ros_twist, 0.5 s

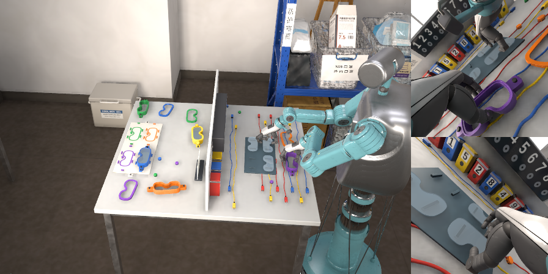R 556 -142 21, 0 0 -100, 94 35 0, 31, tips 16 15 108, 16 79 108, 6 43 74. L 393 -57 26, 0 -1 -100, -94 -33 0, 41, tips 15 -18 125, 21 -74 125, 4 -74 125. Base. Camera 36 1706 1483, 35 -72 -60, -90 -44 1

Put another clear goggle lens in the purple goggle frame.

right_twist: {linear: {x: 0.005, y: 0.001, z: -0.024}, angular: {x: 0.00, y: 0.00, z: 0.02}}
right_gripper: {position: 0.024}
right_thumb: {thumb_x: 0.002, thumb_y: 0.010, thumb_z: -0.004}
right_index: {index_x: 0.002, index_y: -0.010, index_z: -0.003}
right_middle: {middle_x: 0.000, middle_y: 0.000, middle_z: 0.000}
left_twist: {linear: {x: 0.000, y: 0.000, z: 0.000}, angular: {x: 0.00, y: 0.00, z: 0.00}}
left_gripper: {position: 0.026}
left_thumb: {thumb_x: 0.000, thumb_y: 0.000, thumb_z: 0.000}
left_index: {index_x: 0.000, index_y: 0.000, index_z: 0.000}
left_middle: {middle_x: 0.000, middle_y: 0.000, middle_z: 0.000}
cmd_vel: {linear: {x: 0.000, y: 0.000}, angular: {z: 0.000}}
